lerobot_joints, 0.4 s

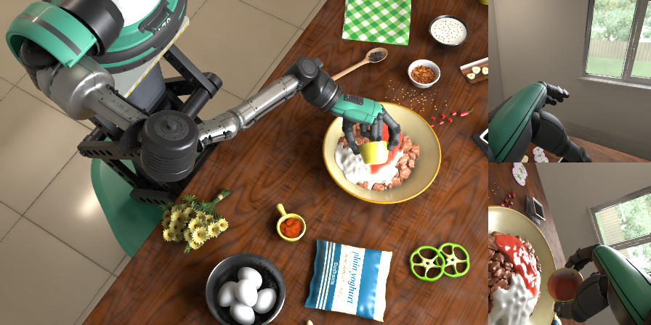R joints 98 12 -108 93 -156 69 -115, 593 61 135, 50 -29 -81, 79 53 30, 54, tips 15 11 124, 24 82 125, 6 79 125, -10 43 56, -22 42 51. L joints 66 48 -19 126 32 -87 83, 551 215 481, 70 -40 -59, -69 -58 -43, 96, tips 15 12 123, 21 -106 124, 4 -106 125, -13 -107 122, -28 -104 102. Torso joints 238. Camera 815 -647 1383, -30 38 -88, 84 54 -5
{"right_j1.pos": 98.2, "right_j2.pos": 11.7, "right_j3.pos": -108.0, "right_j4.pos": 92.9, "right_j5.pos": -156.3, "right_j6.pos": 69.3, "right_j7.pos": -114.7, "right_grip.pos": 57, "right_thumb_x.pos": 14.8, "right_thumb_y.pos": 10.8, "right_thumb_z.pos": 124.2, "right_index_x.pos": 23.8, "right_index_y.pos": 81.5, "right_index_z.pos": 125.3, "right_middle_x.pos": 6.4, "right_middle_y.pos": 78.9, "right_middle_z.pos": 125.1, "right_ring_x.pos": -9.9, "right_ring_y.pos": 42.9, "right_ring_z.pos": 56.1, "right_little_x.pos": -22.0, "right_little_y.pos": 41.6, "right_little_z.pos": 50.6, "left_j1.pos": 65.7, "left_j2.pos": 47.6, "left_j3.pos": -19.3, "left_j4.pos": 125.8, "left_j5.pos": 31.9, "left_j6.pos": -87.1, "left_j7.pos": 82.7, "left_grip.pos": 100, "left_thumb_x.pos": 15.0, "left_thumb_y.pos": 11.9, "left_thumb_z.pos": 123.1, "left_index_x.pos": 21.1, "left_index_y.pos": -105.6, "left_index_z.pos": 124.2, "left_middle_x.pos": 4.0, "left_middle_y.pos": -106.2, "left_middle_z.pos": 125.3, "left_ring_x.pos": -12.6, "left_ring_y.pos": -106.9, "left_ring_z.pos": 121.5, "left_little_x.pos": -28.1, "left_little_y.pos": -104.4, "left_little_z.pos": 102.2, "t1.pos": 238.3}

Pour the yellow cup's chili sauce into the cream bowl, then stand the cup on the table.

{"right_j1.pos": 95.6, "right_j2.pos": 23.8, "right_j3.pos": -103.5, "right_j4.pos": 103.4, "right_j5.pos": -155.3, "right_j6.pos": 63.5, "right_j7.pos": -105.6, "right_grip.pos": 41, "right_thumb_x.pos": 16.1, "right_thumb_y.pos": 25.7, "right_thumb_z.pos": 122.5, "right_index_x.pos": 22.6, "right_index_y.pos": 73.5, "right_index_z.pos": 124.4, "right_middle_x.pos": 6.3, "right_middle_y.pos": 71.7, "right_middle_z.pos": 123.1, "right_ring_x.pos": -10.0, "right_ring_y.pos": 43.2, "right_ring_z.pos": 56.0, "right_little_x.pos": -21.6, "right_little_y.pos": 41.6, "right_little_z.pos": 50.6, "left_j1.pos": 65.7, "left_j2.pos": 47.5, "left_j3.pos": -19.4, "left_j4.pos": 125.8, "left_j5.pos": 31.9, "left_j6.pos": -87.2, "left_j7.pos": 82.7, "left_grip.pos": 100, "left_thumb_x.pos": 15.0, "left_thumb_y.pos": 11.9, "left_thumb_z.pos": 123.1, "left_index_x.pos": 21.1, "left_index_y.pos": -105.6, "left_index_z.pos": 124.2, "left_middle_x.pos": 4.0, "left_middle_y.pos": -106.2, "left_middle_z.pos": 125.3, "left_ring_x.pos": -12.6, "left_ring_y.pos": -106.9, "left_ring_z.pos": 121.5, "left_little_x.pos": -28.1, "left_little_y.pos": -104.4, "left_little_z.pos": 102.2, "t1.pos": 238.3}
